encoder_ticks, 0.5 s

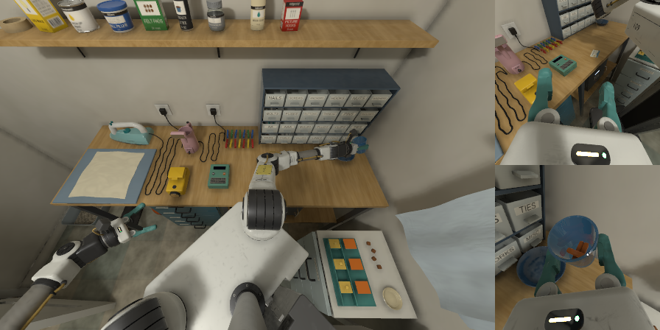R joints 46 122 -96 78 -13 -14 -76, -23 -823 194, -38 -90 -20, -83 23 51, 54. L joints 82 75 67 127 2 48 49, 346 85 263, -6 -96 -26, -95 14 -30, 72. Torso joints 831. Camera -9 -50 839, 38 -38 -84, -70 -71 0
2576,3437,955,2932,1895,1885,1178,54,2981,2899,2810,3498,2076,2600,2603,72,831

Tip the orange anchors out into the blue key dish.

2910,3404,689,2495,1965,2028,1133,50,2980,2899,2810,3497,2076,2601,2603,72,831
